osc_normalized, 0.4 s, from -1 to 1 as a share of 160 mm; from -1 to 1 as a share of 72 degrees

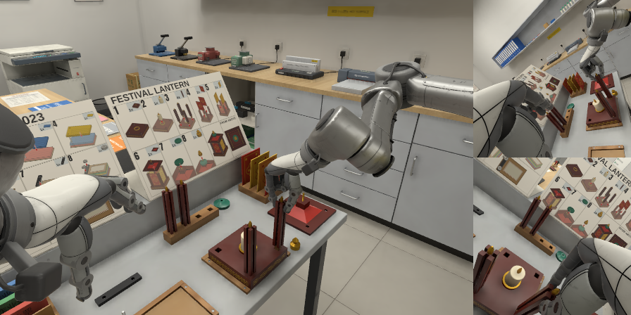R 531 -32 163, 0 0 -100, 100 0 0, 6, tips 16 34 134, 17 65 136, 7 49 68, -11 47 60. L 522 352 304, 17 -29 -94, -48 81 -34, 104, tips 9 10 133, 25 -112 135, 6 -113 135, -11 -113 131. Base. Camera 187 463 584, 63 -64 -45, -72 -69 -2

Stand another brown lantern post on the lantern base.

[0.002, 0.000, -0.071, 0.000, 0.000, 0.000, 1.00, 0.000, 0.000, 0.000, 0.000, 0.000, 0.000, 0.000, 0.000, 0.000, 0.000, 0.000, 0.000, 0.000, 0.000, 0.000, 0.000, 0.000, 0.000, -1.00, 0.000, 0.000, 0.000, 0.000, 0.000, 0.000, 0.000, 0.000, 0.000, 0.000, 0.000, 0.000, 0.000, 0.000, 0.000]
